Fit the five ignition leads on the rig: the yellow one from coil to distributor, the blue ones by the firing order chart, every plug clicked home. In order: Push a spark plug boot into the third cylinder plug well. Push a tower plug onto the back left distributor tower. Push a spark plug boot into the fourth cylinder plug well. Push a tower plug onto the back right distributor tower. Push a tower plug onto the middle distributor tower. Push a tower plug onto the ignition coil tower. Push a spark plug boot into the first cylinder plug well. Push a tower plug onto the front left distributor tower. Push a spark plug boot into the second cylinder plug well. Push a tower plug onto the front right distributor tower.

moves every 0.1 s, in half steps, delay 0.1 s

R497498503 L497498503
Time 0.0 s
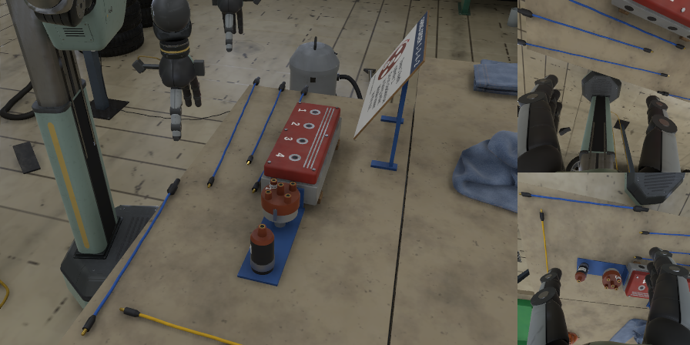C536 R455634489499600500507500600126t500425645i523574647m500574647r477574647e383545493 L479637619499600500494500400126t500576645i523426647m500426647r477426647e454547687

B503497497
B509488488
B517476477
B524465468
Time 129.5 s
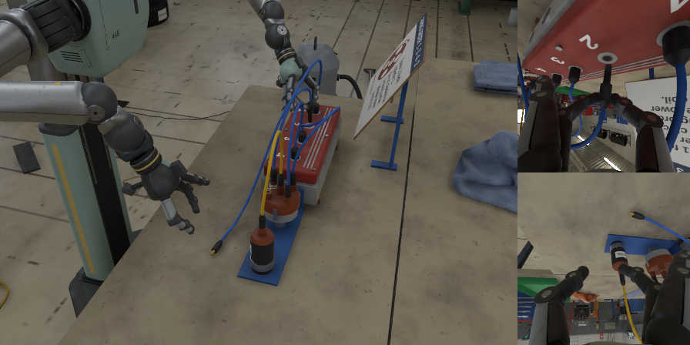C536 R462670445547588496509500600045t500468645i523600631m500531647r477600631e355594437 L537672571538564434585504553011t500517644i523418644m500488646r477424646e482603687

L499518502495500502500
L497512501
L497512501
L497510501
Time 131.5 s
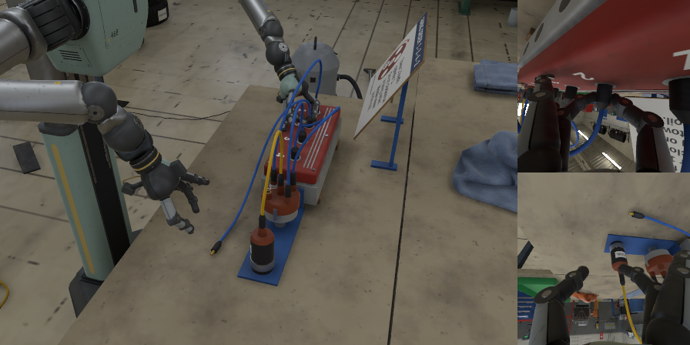C536 R461670445547588496509500600045t500468645i523600631m500531647r477600631e356594437 L537684571538561431585507552015t500517643i523416643m500484646r477423645e482609685

hold
hold
L497520503
L498510504
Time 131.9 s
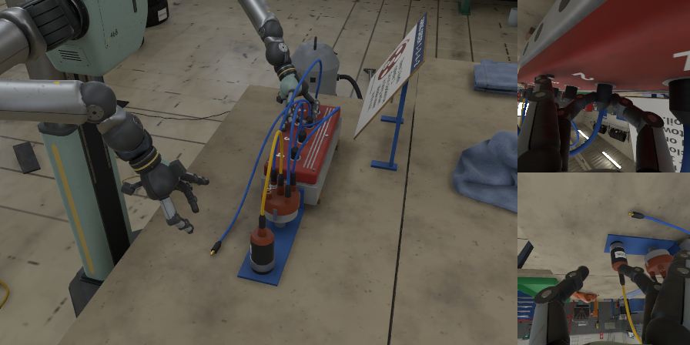C536 R461670445547588496509500600045t500468645i523600631m500531647r477600631e356594437 L537684571538561431585507552015t500517643i523416643m500484646r477422645e482609685

L499502502
L501494503
L501494503
hold
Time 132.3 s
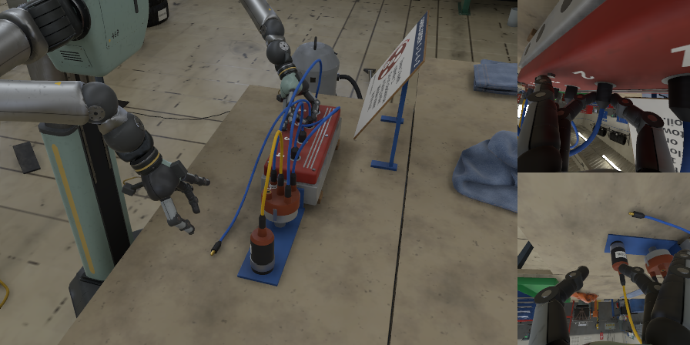C536 R462670445547588496509500600045t500468645i523600631m500531647r477600631e355594437 L537684571537563431585507552015t500517643i523416643m500484647r477422645e482608685

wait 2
Rt500499500m500501500
Rt500493502m500507502
Rt500479504m500520503
Rt500465502m500534502
Rt500466499m500536498
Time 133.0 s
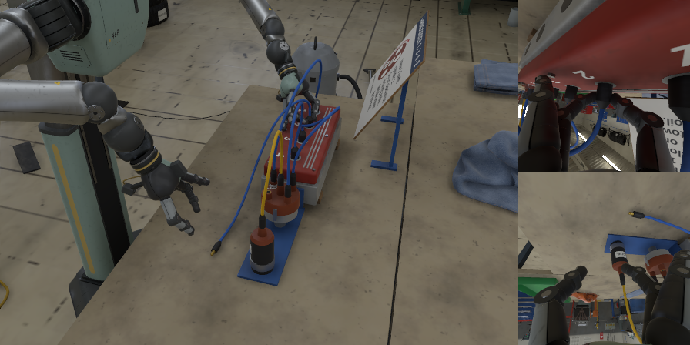C536 R462670445547588496509500600058t500462647i523600631m500538649r477600631e355594437 L537684571537563431585507552015t500517643i523416643m500484647r477422645e482608685

Rt500472496
hold
hold
hold
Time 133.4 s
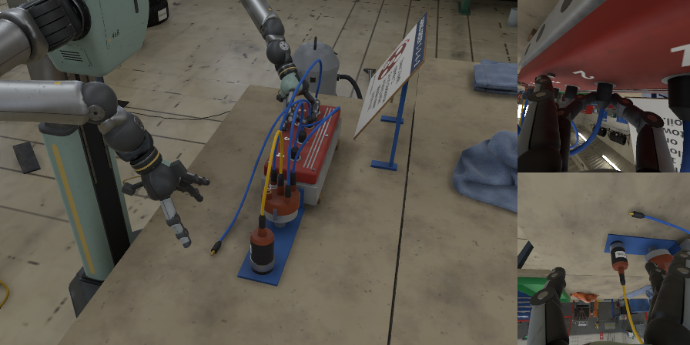C536 R462670445547588496509500600126t500428646i523600631m500572647r477600631e355594437 L537684571537563431585507552015t500517643i523416643m500484647r477422645e482608685

hold
Rm500501500 Le498510499
Le490528504
Le484540507
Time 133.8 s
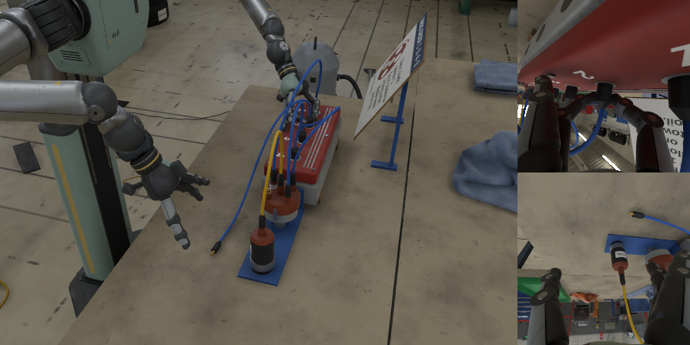C536 R462670445547588496509500600126t500424645i523600631m500574647r477600631e355594437 L537684571537563431585507552015t500517643i523416643m500484647r477422645e481611686

Le483542504
Le484540502
Le482542501
Le483542500
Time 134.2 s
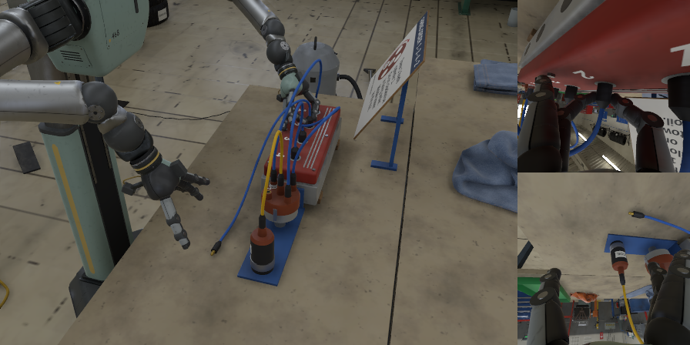C536 R462670445547588496509500600126t500424645i523600631m500574647r477600631e355594437 L537684571537563431585507552015t500517643i523416643m500484647r477422645e478617686

Le484540498
Le483542495
Le481544492
Le480544490
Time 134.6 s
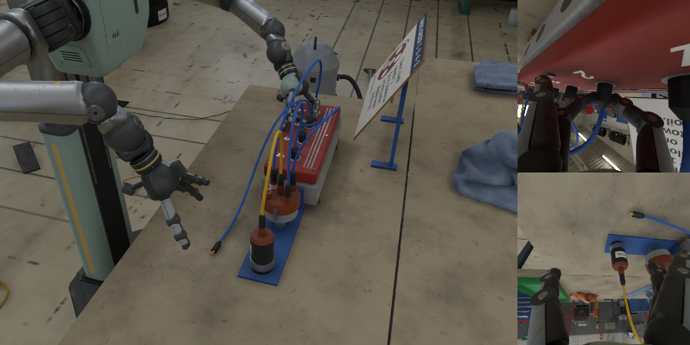C536 R462670445547588496509500600126t500424645i523600631m500574647r477601631e355594437 L537683571537563431585507552015t500517643i523416643m500484647r477422645e474626686

L500496504e479546487
Le478548485
L499496502500498500500e478550480
Le477550476
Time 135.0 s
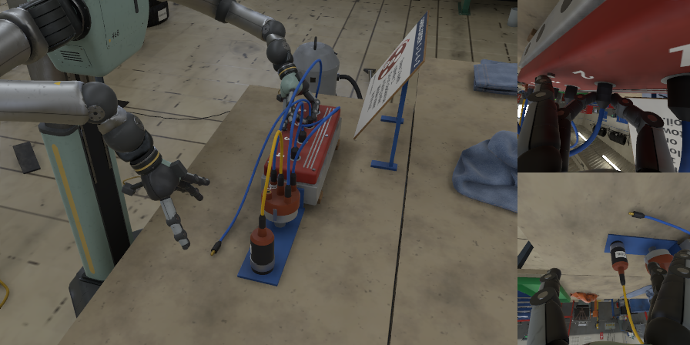C536 R462670445547588496509500600126t500424645i523600631m500574647r477601631e355594437 L537683571537563431585507552015t500517643i523416643m500484646r477422645e468639683

L500496504e476550473
Le475552471
R498498504497498501500t500503500i500502498m500497500r500502498 L500498504t500479491i500497498m500534482e480546470
R501500509496494505500t500506500m500494500 L498502504t500495498i500499500m500509497e489526480
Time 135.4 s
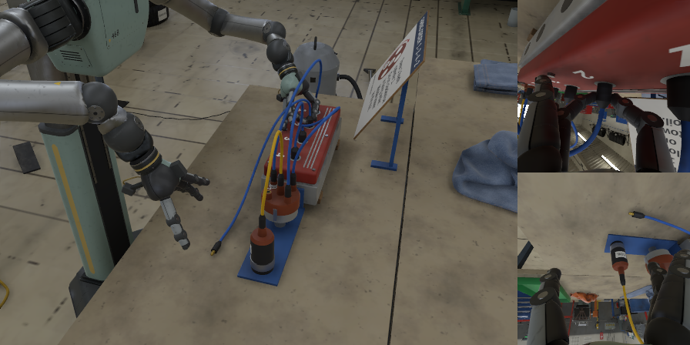C536 R462670445547588496509500600126t500424645i523600631m500574647r477601631e355594437 L537683571537563431585507552015t500517643i523416643m500484647r477422645e464647679

R503504514494488510500t500509500m500491500 L498504504t500501500m500500501e497508492
R505514519491482516500t500511500m500490500 Lm500500499e500502496
R508522523488478519500t500511500i500503497m500490500 L497498507t500501500m500500499
R510524523488476519500t500509500m500490500 L487482523t500501500i500501501
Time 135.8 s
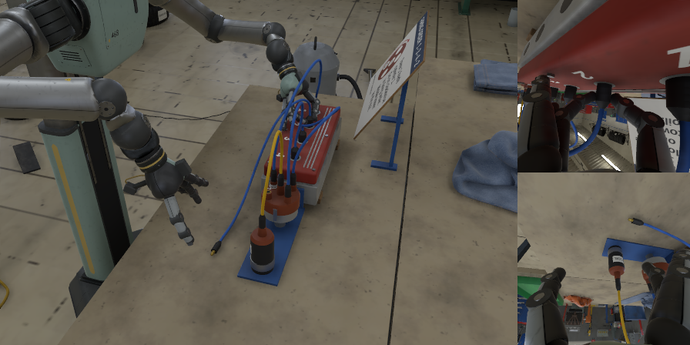C536 R462672447541591495500505600114t500433645i523599632m500565647r477600632e362592436 L537683571537562431585507553019t500518644i523416643m500482648r477422645e462650677

R507524525487476521500t500507500m500490500 L469462544502498501500t500504500i500497498m500498499r500496498
R504522528487476521500t500505500m500490500 L442448563506494502500t500509501i500491494m500493499r500489494
R505522526487476521500t500506499m500490499e583472503 L419450573509490506500t500512501i500489493m500489500r500486492
R507524525489476521500t500507499m500490497e586478507 L405456574510486508500t500512501i500485489m500490500r500483490
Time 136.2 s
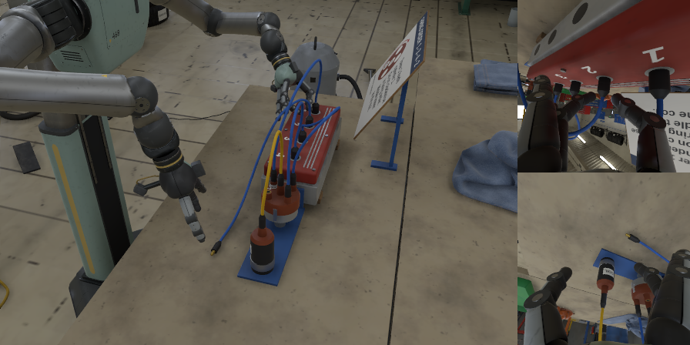C536 R464678452528596493481513597093t500442645i523599632m500553647r477600632e377587435 L531677580538564434583507555025t500522644i523415643m500479646r477418643e458646686

R508524523489476521500t500508500m500489493e586484511 L402462572511484509500r500489493
R507526525488476519500t500508500m500489489e580484515 L404468571511484509500t500504500i500491493r500491494
R506524522489478517500t500509498m500489487e573490517 L415472567511484509500r500494495
R503514514493486512500t500509495m500491490 L445482551508490507500i500497497
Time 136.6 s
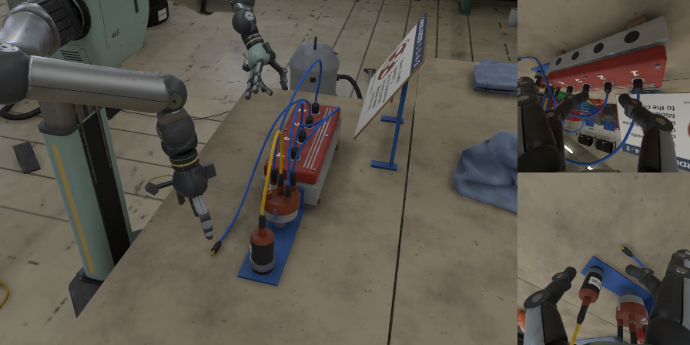C536 R465684457514598488461516591071t500449645i523599632m500538641r477600632e394583437 L510668596542572444576506565045t500532645i523401632m500470647r477402633e450631703

R501508509497492507500t500509492m500497495 L475490535504494506500i500498498
R500506504496494505500t500509489m500497498 L486496529503496503500r500498498
R500506504496494505500t500509487 L491496529503496503500i500496497r500497497
R500506506498494506500t500509492 L488494525503496503500e486482514
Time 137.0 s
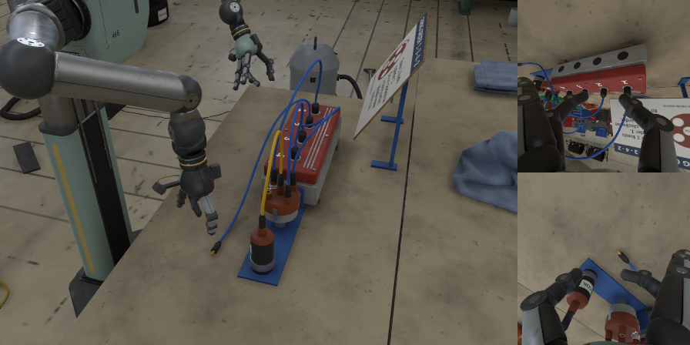C536 R466687459508598484452517586050t500463636i523599632m500530631r477600632e403583439 L503666606542576451571506570045t500532645i523400631m500469646r477400631e446615712

R500506506498494506500t500507500i500502498m500489496r500501499 L487492527i500498498e470556490
R500504506497494503500t500496504i500504497m500499500r500503497 L490494530504496502500e464634462
R501506509496492505500t500498499m500502501 L494500541505492504500e471640445
R503516514493486512500t500500497m500505502 L516502567509488506500e479536489
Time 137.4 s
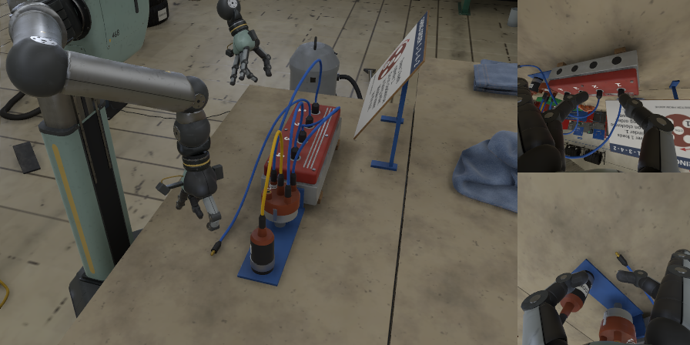C536 R466688460505598483448517584037t500469632i523599633m500524629r477599632e406582440 L501665611542577453569506572045t500532645i523397629m500469646r477400631e440628709

R505526519491480518500 L544506593511484509500e488430540
R505528524487476521500 L568510599513482510500e509376553
R505528524487476521500t500501499 L580514591514482508500e526380537
R505528519488476519500 L582514581512484507500e534406516
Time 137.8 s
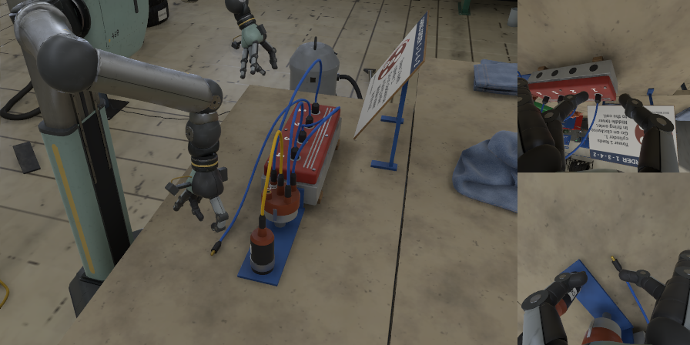C536 R468694464495597475433515573042t500469629i523603629m500528631r477599632e423584449 L512667631542584465560504580045t500532645i523397629m500469646r477400631e439615714

R506528517488476519500 L573512571510486506500e538422502
R503530519487476521500 L552508552509490506500e530446499
R501530518487476521500 L530504534506492502500e520462498
R500532515488476519500 L508502516
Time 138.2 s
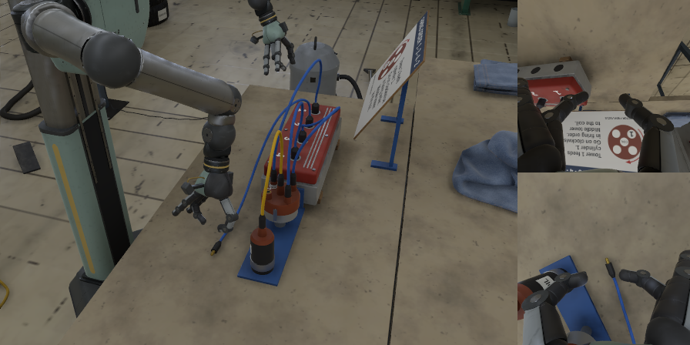C536 R469699467487593466421511560042t500469629i523603629m500528631r477599632e434587456 L526670643540588474553501585045t500532645i523397629m500469646r477400631e444605714

R501532513490476520500
R500532511490476520500 L494498500
R500532506490480515500
R499530502494486510500
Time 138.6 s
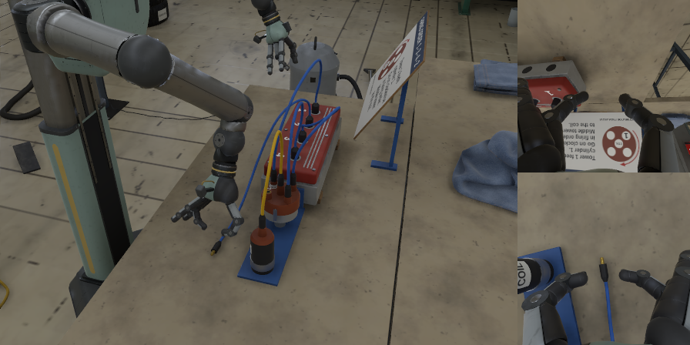C536 R470707470479587454409501542042t500469629i523603629m500529631r477599632e447595470 L527670646541588476551500586045t500532645i523397629m500469646r477400631e445603714

R498524499496494505500
hold
R496502498
hold
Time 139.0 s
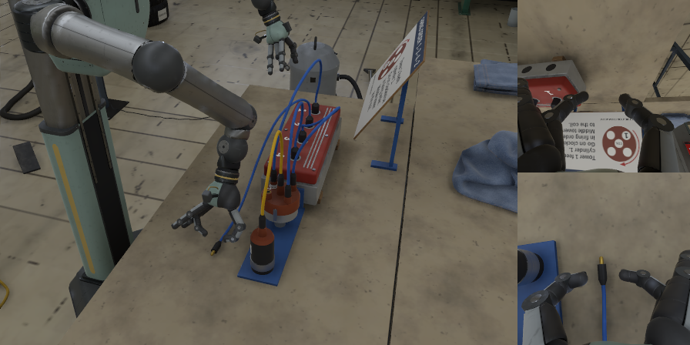C536 R470711470478584451408499538042t500469629i523603629m500529631r477599632e449597473 L528670645541588476551500586045t500532645i523397629m500469646r477400631e445603714

hold
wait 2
L494498500
L491496501
hold
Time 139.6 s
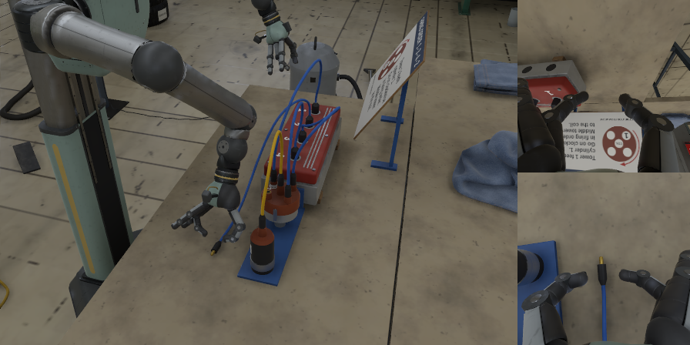C536 R470711470479584451408499538042t500469629i523603629m500529631r477599632e448597473 L527671645541588476551500586045t500532645i523397629m500469646r477400631e445604714

hold
R498500499t500501501m500499500
R499508497t500505501m500496500
R500516496500498500500t500506500m500495500
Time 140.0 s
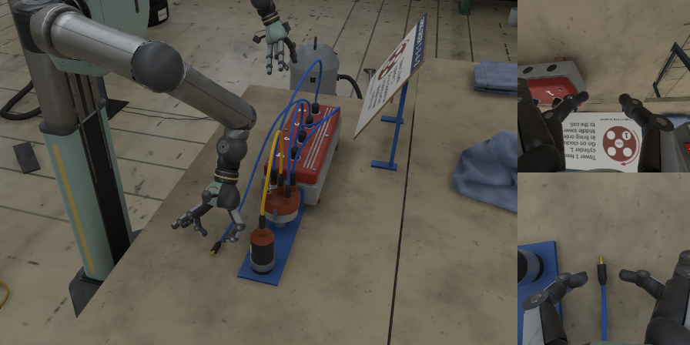C536 R470711470479584451408499538042t500469629i523603629m500528631r477599632e449597473 L527670645541588476551500586045t500532645i523397629m500469646r477400631e445604714

R500522496500496500500m500495500
R500524496t500504500m500496500
R498528495
R499528497501498498500t500503498i500498502m500492497r500502498
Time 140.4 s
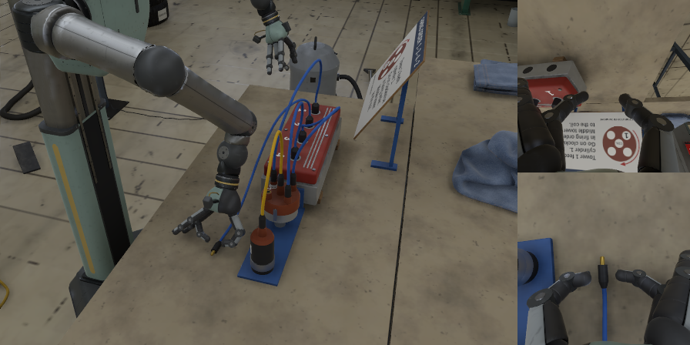C536 R470716469479584451407499537031t500474629i523603629m500523631r477599632e449601474 L527670645541588476551500586045t500532645i523397629m500469646r477400631e445604714

R499520497t500509495i500495504m500482491r500499501
R496520500t500514493i500494505m500478487r500493506
Rt500499501i500502498m500506503r500502498 L496498498
Rm500514507
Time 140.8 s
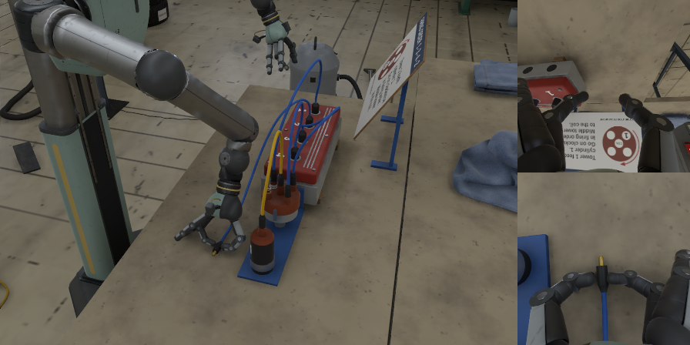C536 R471719469478585452407496536011t500481626i523598633m500509624r477604628e449603475 L527670646541588476551500586045t500532645i523397629m500469646r477400631e445604714

Rt500494503i500504496m500516507r500501499
Rt500495503m500507503r500496504
Rt500499503m500500501r500494505
R496508498t500505502m500495500r500495505
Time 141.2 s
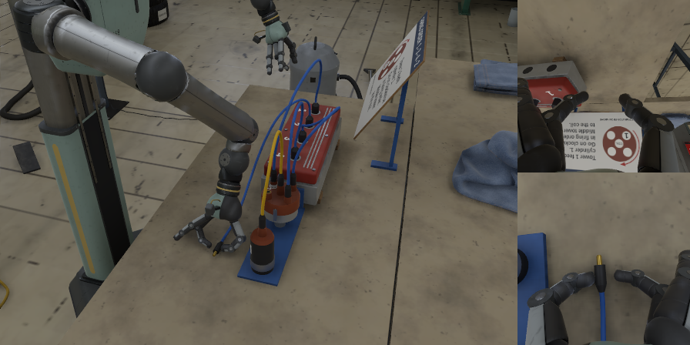C536 R470720469478585452407497536026t500478627i523602629m500522630r477608624e449603475 L527670645541588476551500586045t500532645i523397629m500469646r477400631e445604714

R496508498
Rm500495500
Rt500500501m500495500
Rt500497501m500495500
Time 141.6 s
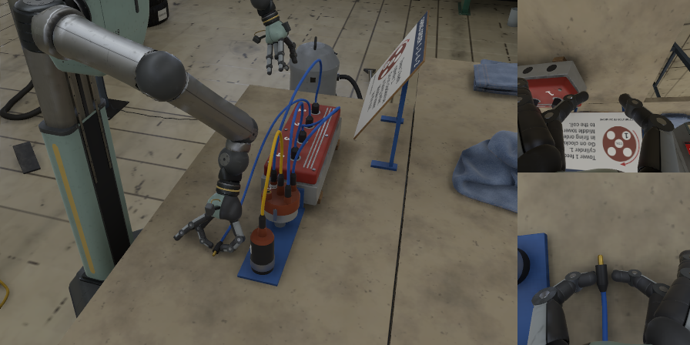C536 R471720469479585451407497536018t500482628i523602629m500518631r477608623e449603474 L527670645541588476551500586045t500532645i523397629m500469646r477400631e445604714

Rm500495500
Rm500495500
Rm500495500
Rt500498501m500495500
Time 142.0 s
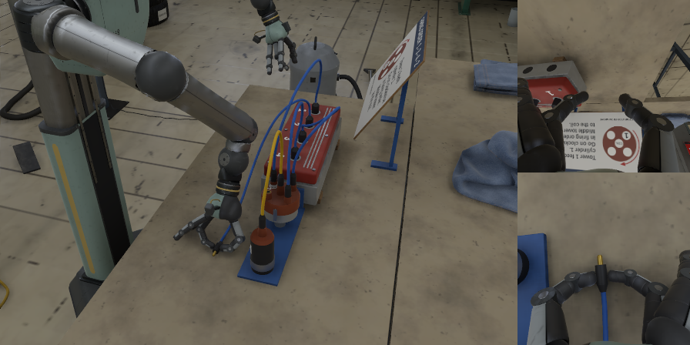C536 R470720469479585452407497536013t500481628i523602629m500512631r477608624e449603474 L527670645541588476551500586045t500532645i523397629m500469646r477400631e445604714

Rt500505499i500500501m500493496r500494506
Rt500512494i500498502m500483487r500493506
R496508498497500497500t500519489i500494505m500474478r500493507
Rt500519489i500494505
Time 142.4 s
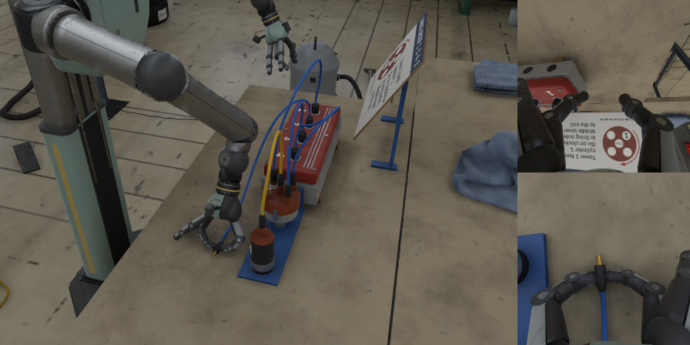C536 R470720469479585452407497536009t500482628i523602629m500509630r477608624e449603474 L527670645541588476551500586045t500532645i523397629m500469646r477400631e445604714

Rt500520489i500494505m500473479r500494506
Ri500494505r500492507
Rt500519488i500493505m500472478r500492508
Ri500493504r500491509
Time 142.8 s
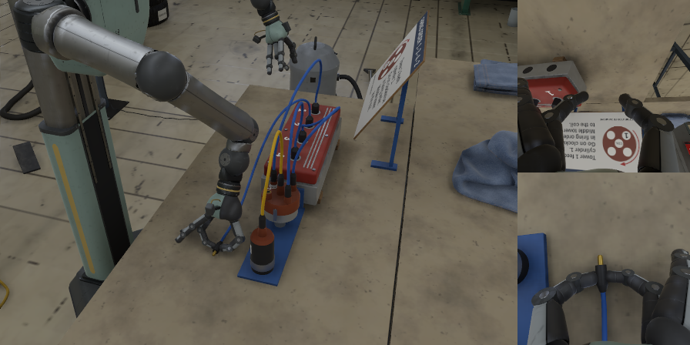C536 R470720469478585452407496536009t500483628i523595635m500510630r477607625e449603475 L527670646541588476551500586045t500532645i523397629m500469646r477400631e445604714

Ri500493504m500471477r500490509
Ri500493504r500491508
Ri500493504r500492507
Ri500493504r500494506
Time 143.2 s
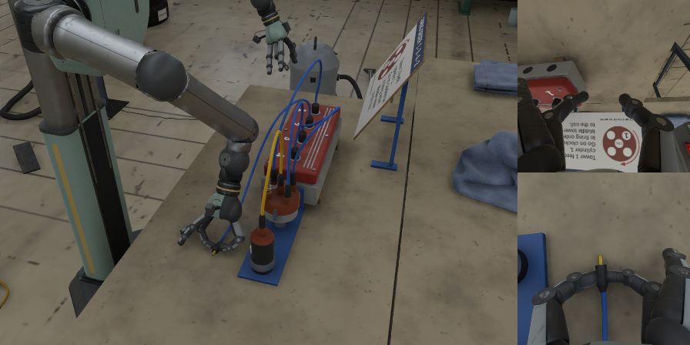C536 R470720469478585452407496536009t500483628i523587640m500510630r477607625e449603475 L527670646541588476551500586045t500532645i523397629m500469646r477400631e445604714

Ri500493504
hold
hold
R496484498498500495500r500492508
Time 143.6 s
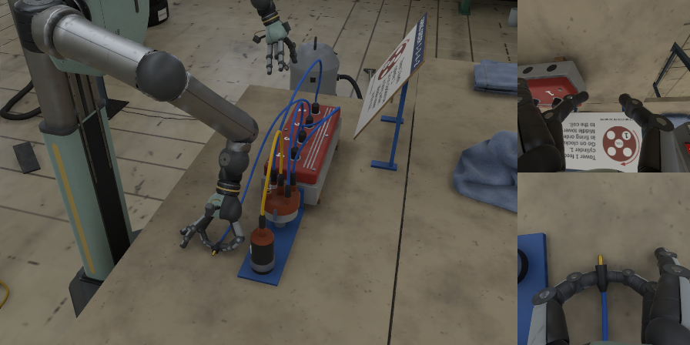C536 R470720469478585452407496536009t500484628i523579645m500510630r477607625e449603475 L527670646541588476551500586045t500532645i523397629m500469646r477400631e445604714

R493458501501502492500
R484432508509508484500r500492507e467438448
R474418517518512477500t500516490i500499500m500475481r500493505e444424425 Le503496499
R465418522523514475500t500513492i500498500m500480486r500494505e424430417
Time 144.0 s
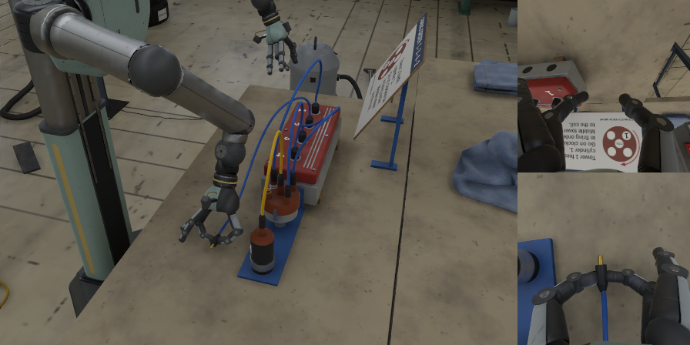C536 R469712470482587455408500538009t500483628i523578645m500510630r477599632e446596468 L527670645540588476551500586045t500532645i523397629m500469646r477400631e445604714

R460422525526514474500i500499500m500479485r500494505e411442421
R460426529528514475500t500515490m500476482r500493504
R459430531527516476500t500517489m500474480r500494504
R458432530525516476500t500519487i500501500m500472477r500495503
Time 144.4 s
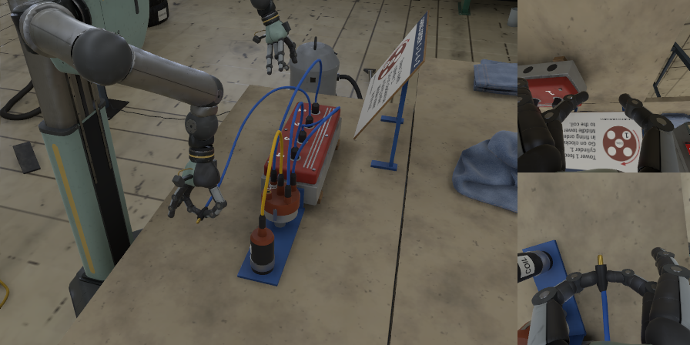C536 R461695476496596473413510548009t500483628i523576646m500510631r477591638e426583451 L527670645541588476551500586045t500532645i523397629m500469646r477400631e445604714

R456432529525514476500r500493504
R459432533525514476500r500494503
R462432534527514476500
R478430534527514476500r500496502e391502477
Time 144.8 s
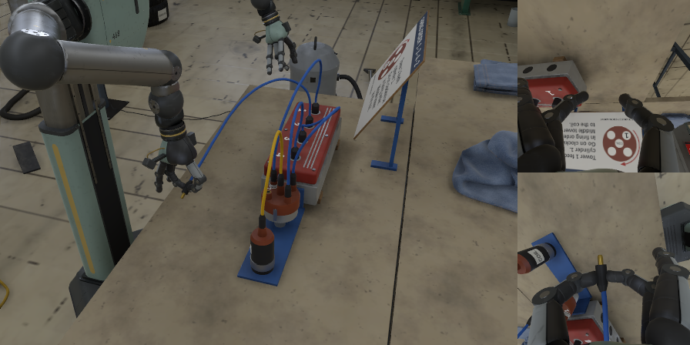C536 R452678485515599493423516561009t500483628i523578645m500510630r477583643e394580437 L527670645541588476551500586045t500532645i523397629m500469646r477400631e445604714

R496430531525514476500
R525442523525514476500r500496502
R552458515527514476500
R572476503525514476500t500517488m500473479
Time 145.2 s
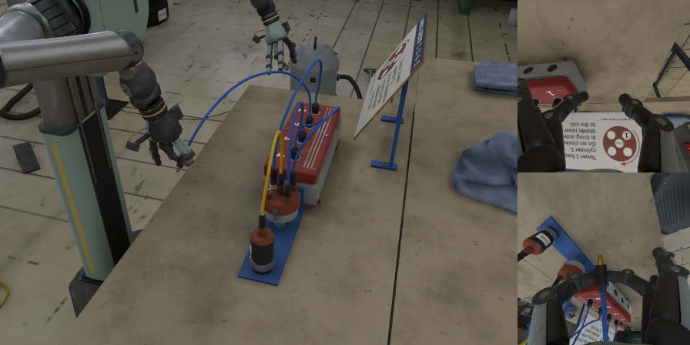C536 R453666491531595507432517571009t500483628i523577646m500510630r477580644e380581435 L527670645541588476551500586045t500532645i523397629m500469646r477400631e445604714

R578492495526514474500t500516490i500499500m500475482r500498500
R578502489526514474500m500475481
R580506485526514474500t500518488m500473479
R580510485524514473500t500519487i500501500m500472477
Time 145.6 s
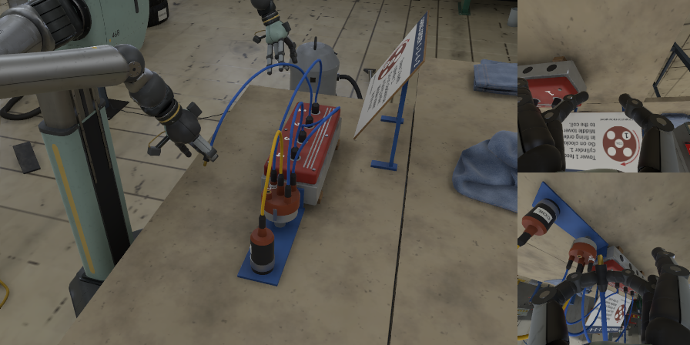C536 R470663491549585521443514581009t500483628i523576646m500510631r477577645e374586435 L527670645541588476551500586045t500532645i523397629m500469646r477400631e445604714

R579512487524514473500e509512499
R578514489526514474500r500501500
R580516489526514474500
R577524492523514475500
